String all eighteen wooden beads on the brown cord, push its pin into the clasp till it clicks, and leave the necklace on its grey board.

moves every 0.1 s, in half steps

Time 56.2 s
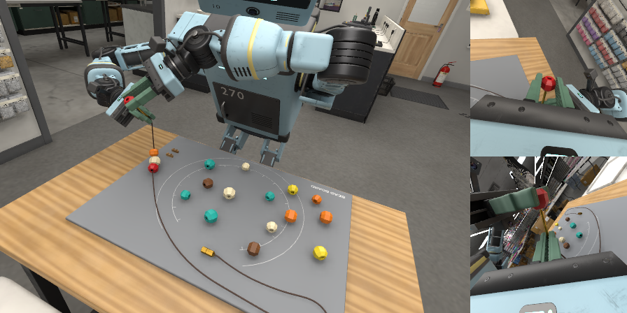C534 R454583401574500433449564443004e385581509 L443569394424559473451475584026e557528383

L511518513
L511520513
L509518512
L507512506500500500513
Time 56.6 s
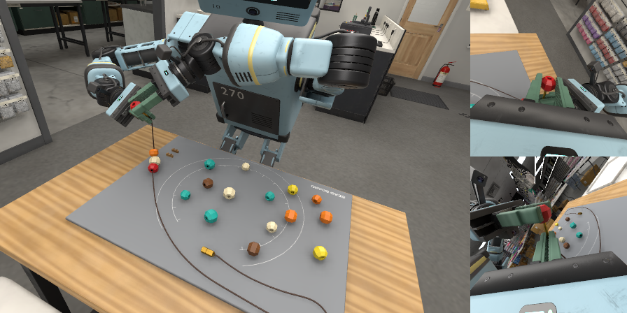C534 R454583401574500433449564443004e385581509 L445573396424559474451475584026e557530382

hold
hold
hold
L500500500500500500461
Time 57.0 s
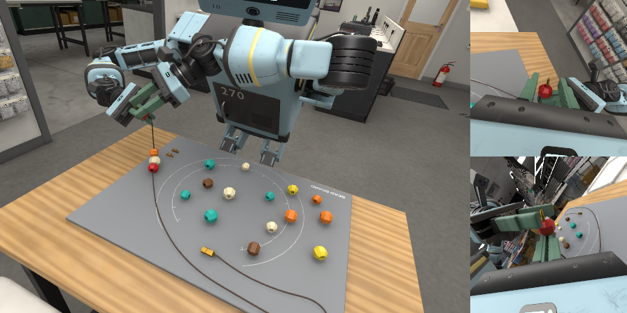C534 R454583401574500433449564443004e385581509 L445573397424559474452475584039e558531382

hold
hold
hold
hold
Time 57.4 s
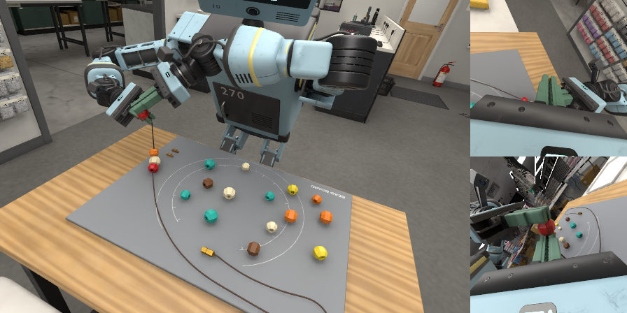C534 R454583401574500433449564443004e385581510 L445573397424559473451475584004e558531382

hold
R500500500500500500540
R500500500500500500540
R500500500500500500540
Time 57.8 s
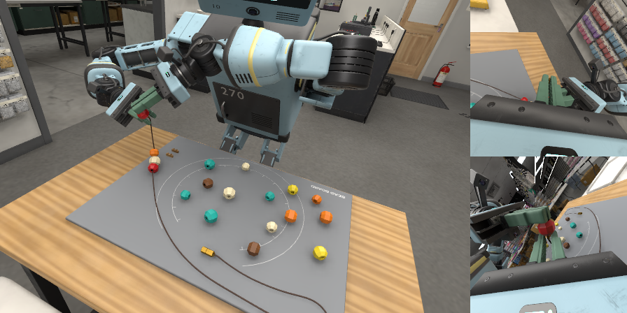C534 R454583401574500433449564443019e385581510 L445573397424559474452475584003e558531382

R500500500500500500540
R500500500500500500535
hold
hold
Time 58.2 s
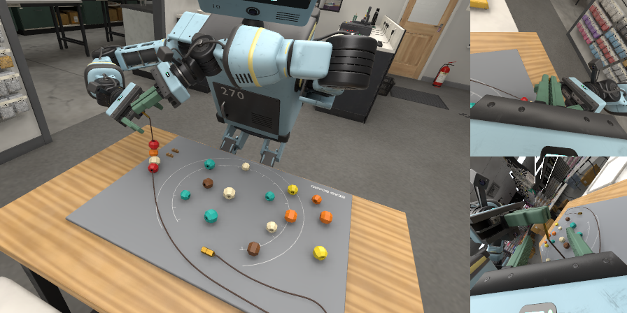C534 R454583401574500433449564443068e385581510 L445573397424559474452475584003e558531382

hold
hold
hold
hold
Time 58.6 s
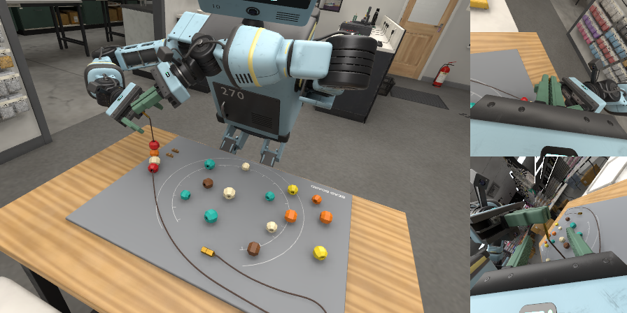C534 R454583401574500433449564443068e385581510 L445573397424559474452475584003e558531382

hold
hold
R500500500500500500460
R500500500500500500460
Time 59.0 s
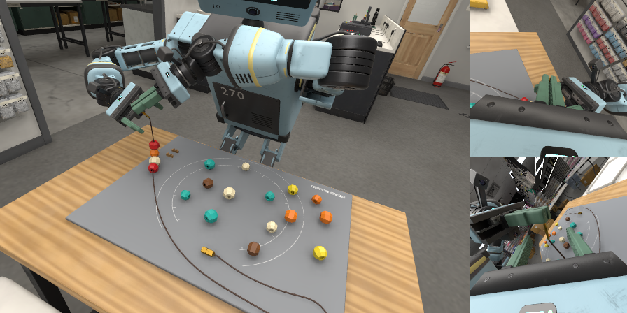C534 R454583401574500433449564443065e385581510 L445573397424559474452475584003e558531382

R500500500500500500460
R500500500500500500460
R500500500500500500464
hold
